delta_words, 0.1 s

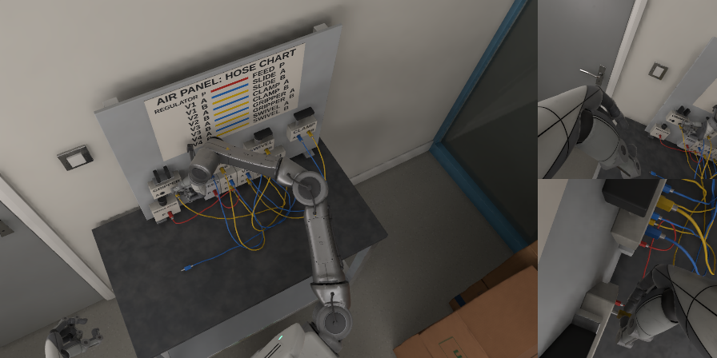R -282 1382 736, -82 56 -15, 53 83 20, 0, tips 18 41 123, 20 63 124, 7 49 67, -11 47 60. L -407 1150 244, 50 59 64, 82 -8 -57, 13, tips 16 -30 122, 18 -72 123, 7 -47 80, -11 -43 71. Base. Camera 1598, 2 87 50, 100 -2 0

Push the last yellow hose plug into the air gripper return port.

R left 1 away 2 tipaway 0 open 1t499507497i501493497m500500500r500500500 L right 0 close 1t500500500m500500500r500499499 B500500500
